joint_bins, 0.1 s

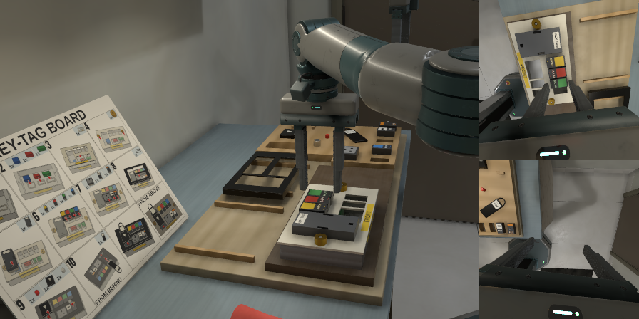R joints 100 62 -80 122 -76 104 -118, 476 -330 216, 0 0 -100, 0 -100 0, 128. L joints 82 73 -78 122 -90 95 -34, 477 408 100, 0 0 -100, 99 13 0, 51. Torso joints 630. Base. Camera 210 1177 469, 46 -81 -36, -88 -46 -7

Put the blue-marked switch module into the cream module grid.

128 128 128 128 128 128 128 255 129 120 129 134 129 130 142 101 128 128 128 128
